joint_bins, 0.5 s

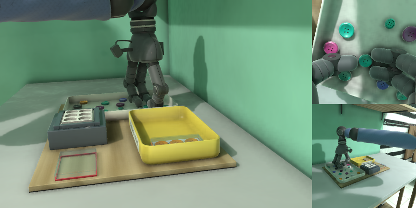R joints 28 2 3 68 -18 -95 -66, 883 -270 17, 0 -3 -100, 18 98 -3, 18, tips 0 -21 159, 15 20 160, -15 20 160. Torso joints 930. Base. Camera 410 -862 219, 62 74 -25, 76 -65 -4

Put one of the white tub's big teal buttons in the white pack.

128 128 128 128 128 128 128 15 128 132 129 128 125 128 128 125 128 128 128 128 128
